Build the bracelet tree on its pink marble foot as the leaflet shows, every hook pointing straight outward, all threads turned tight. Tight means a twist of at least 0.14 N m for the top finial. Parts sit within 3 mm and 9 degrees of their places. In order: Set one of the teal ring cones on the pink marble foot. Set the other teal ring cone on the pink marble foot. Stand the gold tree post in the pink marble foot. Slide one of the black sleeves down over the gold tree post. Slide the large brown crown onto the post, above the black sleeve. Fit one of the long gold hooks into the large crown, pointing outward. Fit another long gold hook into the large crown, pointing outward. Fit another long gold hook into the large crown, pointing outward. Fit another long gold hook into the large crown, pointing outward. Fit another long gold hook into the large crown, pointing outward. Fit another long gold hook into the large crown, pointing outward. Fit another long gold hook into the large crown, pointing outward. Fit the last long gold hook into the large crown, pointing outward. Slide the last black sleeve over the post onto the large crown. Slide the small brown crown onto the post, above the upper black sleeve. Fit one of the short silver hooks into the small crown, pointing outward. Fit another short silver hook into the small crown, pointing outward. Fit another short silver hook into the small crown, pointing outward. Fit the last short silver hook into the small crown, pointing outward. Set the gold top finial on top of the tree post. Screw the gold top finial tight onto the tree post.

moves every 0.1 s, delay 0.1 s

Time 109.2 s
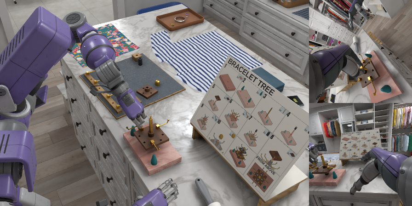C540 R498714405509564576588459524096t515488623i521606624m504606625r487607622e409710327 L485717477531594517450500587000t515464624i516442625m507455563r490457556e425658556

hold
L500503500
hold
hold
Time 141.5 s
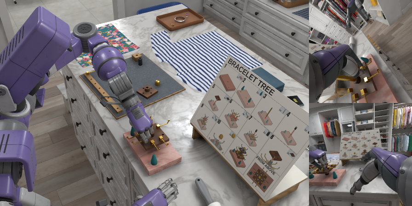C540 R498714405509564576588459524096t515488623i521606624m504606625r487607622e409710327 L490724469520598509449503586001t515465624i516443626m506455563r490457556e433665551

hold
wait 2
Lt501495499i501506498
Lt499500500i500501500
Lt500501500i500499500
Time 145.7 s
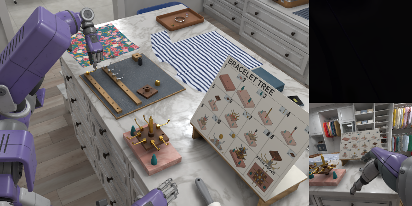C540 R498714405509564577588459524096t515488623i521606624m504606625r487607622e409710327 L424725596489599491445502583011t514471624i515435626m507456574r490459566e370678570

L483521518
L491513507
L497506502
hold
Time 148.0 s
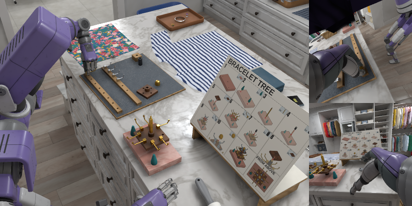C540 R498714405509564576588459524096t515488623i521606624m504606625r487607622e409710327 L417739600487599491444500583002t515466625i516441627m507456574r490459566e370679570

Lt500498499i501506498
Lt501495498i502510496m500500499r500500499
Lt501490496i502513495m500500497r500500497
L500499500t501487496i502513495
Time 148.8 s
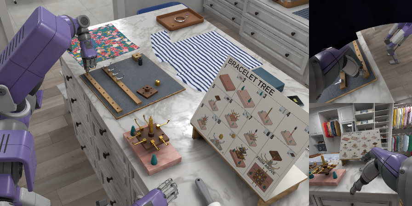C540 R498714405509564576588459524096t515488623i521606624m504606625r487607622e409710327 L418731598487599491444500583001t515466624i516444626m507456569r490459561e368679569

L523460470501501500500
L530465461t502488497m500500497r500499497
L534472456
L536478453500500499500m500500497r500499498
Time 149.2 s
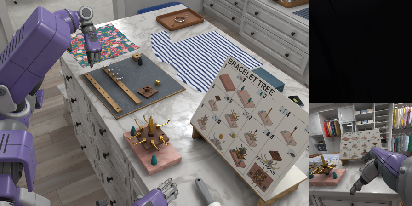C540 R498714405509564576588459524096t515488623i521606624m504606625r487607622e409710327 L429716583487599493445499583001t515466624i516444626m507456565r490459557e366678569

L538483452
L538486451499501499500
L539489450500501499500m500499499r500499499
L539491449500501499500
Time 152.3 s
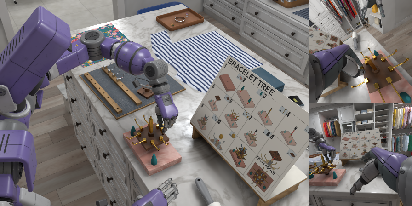C540 R498714405509564576588459524096t515488623i521606624m504606625r487607622e409710327 L507721480492600499449497586001t515466624i516444626m507455563r490457555e441670544

L501503499502499500500
L500503500
L500503500
L500503500
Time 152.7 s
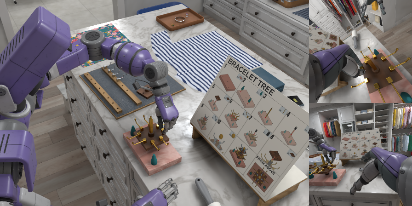C540 R498714405509564576588459524096t515488623i521606624m504606625r487607622e409710327 L507722480492600501448495585001t515466624i516444626m507455563r490457555e441670544

L500503500
L500504500
L500504500
L500504500
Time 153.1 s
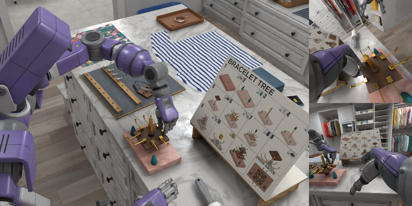C540 R498714405509564576588459524096t515488623i521606624m504606625r487607622e409710327 L508724480492600501448495585001t515466624i516444626m507455563r490457555e441670544

L500503499
L500502499
hold
hold
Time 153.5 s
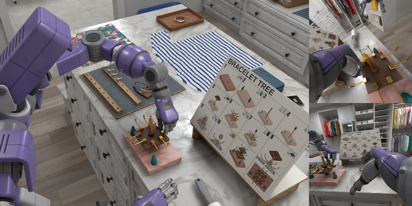C540 R498714405509564576588459524096t515488623i521606624m504606625r487607622e409710327 L508725479492600501448495585001t515466624i516444626m507455563r490457555e441671544

hold
Lt502494498i501506498
Lt500499500i500501500
Lt500501500i500499500
Lt500502500i500499500
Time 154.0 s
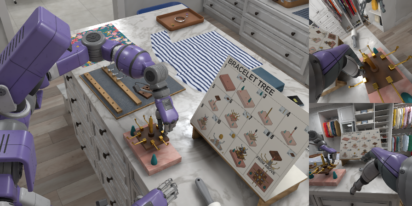C540 R498714405509564576588459524096t515488623i521606624m504606625r487607622e409710327 L508725479492600501448495585003t515467625i516442626m507455563r490457555e441671544

Lt500502500i500498500
Lt500503500i500498500
Lt500505500i499493499m500502503r500501504
Lt500503500i499494499m500501504r500501505
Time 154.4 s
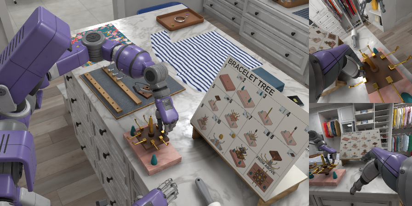C540 R498714405509564576588459524096t515488623i521606624m504606625r487607622e409710327 L508725479492600501448495585008t515471625i516439626m507456564r490458556e441671544

Lt500501500m500501507r500501505
Lt500499500m500500505r500501505
Lr500501505
L500498501i500501500m500500502r500501504
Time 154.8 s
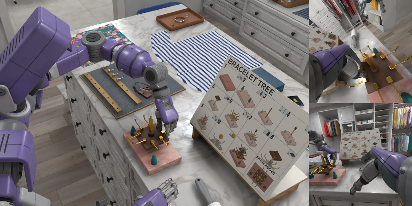C540 R498714405509564576588459524096t515488623i521606624m504606625r487607622e409710327 L508725479492600501448495585011t515471625i515434625m507457570r490459564e441671544

L500494501m499500502
L500487500m499500502
L497481509500497500500m500500502
L494477525499492501500m500500502
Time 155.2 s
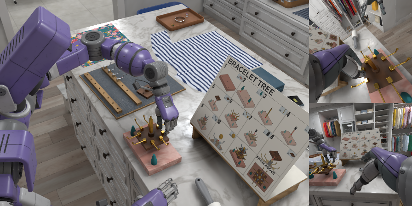C540 R498714405509564577588459524096t515488623i521606624m504606625r487607622e409710327 L507720481492600501447495585010t515471625i515435625m506457572r490460566e440669545

L490478542498487502500e473489524
L488483554498483502500e466492528
L487490557498481502500e462498528
L486494560497480502500e459502527
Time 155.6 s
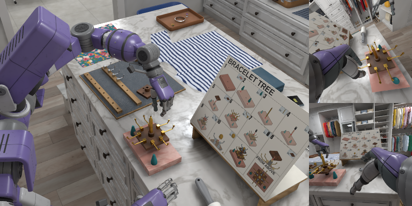C540 R498714405509564577588459524096t515488623i521606624m504606625r487607622e409710327 L503712502490599496428496570010t515471625i515435625m506457574r490460566e426666556

L485496561497479502500e459503524
L485499560497478502500e461505519
L486500559497477502500e463506516
L486501559496476501500e464507514
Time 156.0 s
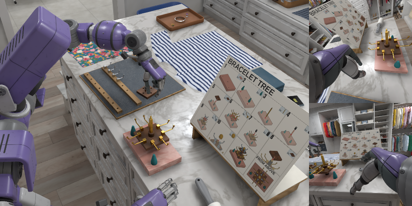C540 R498714405509564577588459524096t515488623i521606624m504606625r487607622e409710327 L496711528491599487410497543010t515471625i515435625m506457574r490460566e409668566

L485503561496475501500e464508511
L485503561496474501500e467508508
L486504561497474500500e471507506
L486505561497474500500
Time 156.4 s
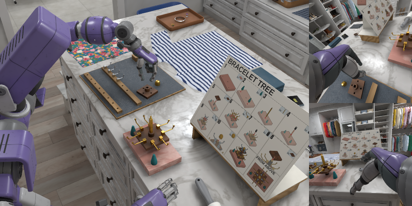C540 R498714405509564577588459524096t515488623i521606624m504606625r487607622e409710327 L490713555497598478400498505010t515471625i515435625m506457574r490460566e394672570

L486505558496475499500
L485506560496474499500
L485507559497475499500
L486508558497476498500
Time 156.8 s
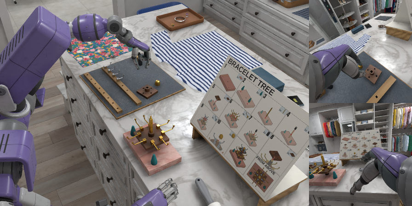C540 R498714405509564577588459524096t515488623i521606624m504606625r487607622e409710327 L485715581508596473406498467010t515471625i515435625m506457574r490460566e385674571

L486509558497477497500
L487510559498478498500
L487512558499479498500
L488514558499480498500
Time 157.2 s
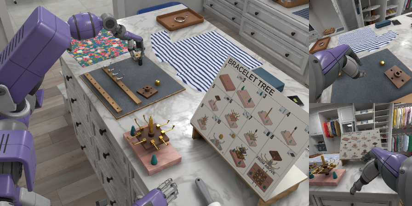C540 R498714405509564577588459524096t515488623i521606624m504606625r487607622e409710327 L479719606520594473422499438010t515471625i515435625m506457574r490460566e384676571

L490517555499482498500
L493519548499485498500e521500500
L497520537500488498500e521501498
L502516520501492498500
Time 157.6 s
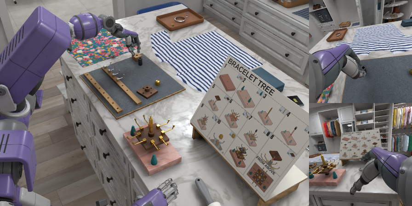C540 R498714405509564576588459524096t515488623i521606624m504606625r487607622e409710327 L476727627529593477438499421010t515471625i515435625m506457574r490460566e392676570

L503513508
L502506502500499500500
hold
L501500499
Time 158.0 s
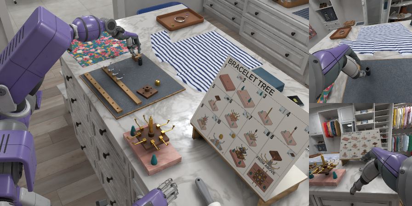C540 R498714405509564576588459524096t515488623i521606624m504606625r487607622e409710327 L477731630530593478441500419010t515471625i515435625m506457574r490460566e394677570

hold
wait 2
Lt500506500i500495500
Lt500508500i500492500
hold
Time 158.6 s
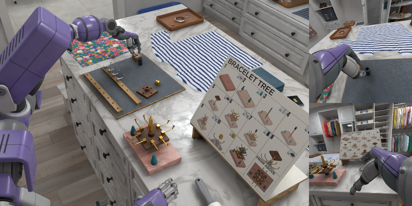C540 R498714405509564576588459524096t515488623i521606624m504606625r487607622e409710327 L477731629530593478441500419014t515474625i516433625m506457574r490460566e394677570

hold
hold
hold
L501502499
L504507497500499500500
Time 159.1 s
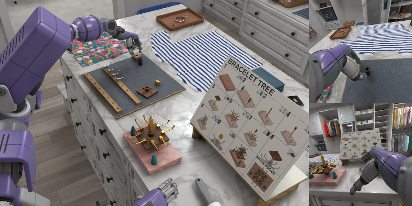C540 R498714405509564576588459524096t515488623i521606624m504606625r487607622e409710327 L477731629530593478441500419022t515479625i515427625m506457574r490460566e394677570

L506511495
L508514495
L507514495
L505510496
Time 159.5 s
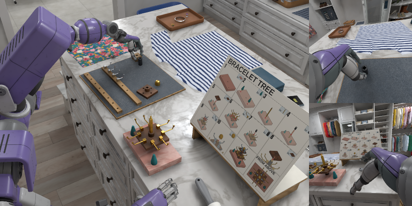C540 R498714405509564576588459524096t515488623i521606624m504606625r487607622e409710327 L480736627530593478442500419022t515479625i515427625m506457574r490460566e396679569

L502506498
hold
hold
hold
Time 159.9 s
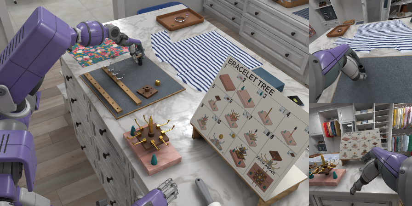C540 R498714405509564576588459524096t515488623i521606624m504606625r487607622e409710327 L481738626530593478442500419022t515479625i515427625m506457574r490460566e397679569

Lt500493500i499505500
hold
Lt500494500i500505500
Lt500495500i500506500
Lt500495500
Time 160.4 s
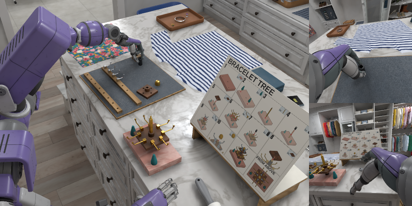C540 R498714405509564576588459524096t515488623i521606624m504606625r487607622e409710327 L481738626530593478442500419011t515471625i515433626m506457574r490460566e397679569

Lt500496500i500506500
Lt500499499i500502499
Lt501492497i502509497m500500499r500500499
Lt501484495i502515495m500500497r500500497
Lt502479493i503519493
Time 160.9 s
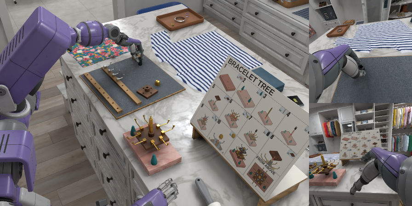C540 R498714405509564576588459524096t515488623i521606624m504606625r487607622e409710327 L481738626530593478442500419007t515469624i516437625m506457573r490460565e397679569

L501494498m500500497r500500497
L501484495500501500500m500500497r500500497
L502474484500503500500t502481494m500500497
L503469468500506500500m500500497r500500497
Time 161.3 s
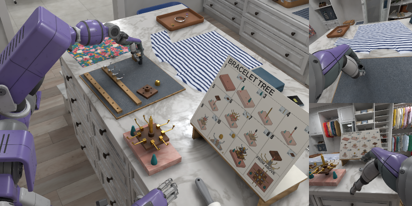C540 R498714405509564576588459524096t515488623i521606624m504606625r487607622e409710327 L481733625530593478441500419006t515468624i515437625m506456569r490460561e393677570

L505468456500508500500
L506469449500509500500m500500497r500499497
L507472446500510500500
L507475445499511500500m500500497
